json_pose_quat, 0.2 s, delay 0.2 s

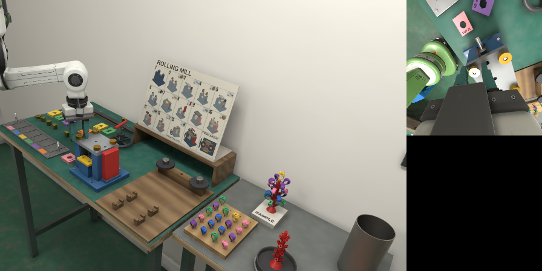R 628 153 155, 0 0 -100, 98 -17 0, 33. Base. Camera 179 -851 741, 66 59 -46, 71 -70 12
{"arm": {"position": [0.628, 0.153, 0.155], "rotation": [0.002, -0.766, -0.643, -0.001], "gripper": 0.033}, "base": [0.000, 0.000, 0.000]}

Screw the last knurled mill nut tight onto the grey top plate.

{"arm": {"rotation": [0.002, -0.515, -0.857, 0.000]}}
